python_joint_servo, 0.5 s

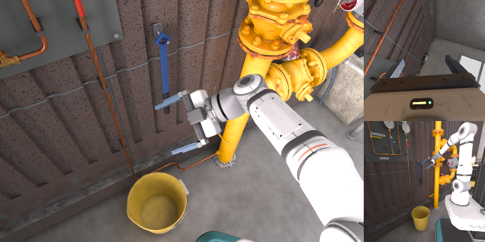R joints 63 -2 118 61 72 39, 404 -262 966, 78 31 -55, -58 69 -43, 110. Torso joints 244. Camera 284 79 1568, 13 -52 -84, -96 -28 2
arm.servo_j([1.095, -0.037, 2.060, 1.070, 1.255, 0.687])
arm.gripper.move(0.110)
torso.move(0.244)

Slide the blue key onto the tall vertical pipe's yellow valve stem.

arm.servo_j([0.969, -0.084, 1.987, 0.713, 0.858, 0.606])
arm.gripper.move(0.066)
